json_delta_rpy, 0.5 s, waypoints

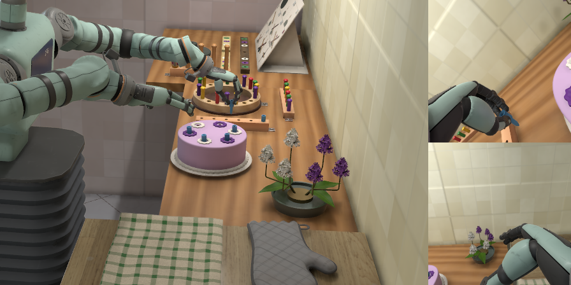R 441 -212 284, 33 69 -64, 93 -34 12, 81, tips 13 -10 103, 18 89 104, 3 90 105. L 564 282 119, 26 6 -97, -95 -14 -26, 5, tips 13 -31 103, 20 -48 105, 5 -49 104. Base. Camera 596 -1657 857, -4 91 -41, 100 6 4

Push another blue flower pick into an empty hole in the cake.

{"right": {"position": {"x": 0.3, "y": -0.1, "z": 0.0}, "rotation": {"roll": 0.0, "pitch": -0.1, "yaw": 0.0}}, "left": {"position": {"x": -70.3, "y": -91.8, "z": 25.8}, "rotation": {"roll": 0.1, "pitch": 1.3, "yaw": -21.9}, "grip": 0.00, "thumb": {"thumb_x": 0.7, "thumb_y": -10.3, "thumb_z": -3.6}, "index": {"index_x": -1.1, "index_y": 5.2, "index_z": -1.8}, "middle": {"middle_x": 0.7, "middle_y": 4.2, "middle_z": -1.9}}}
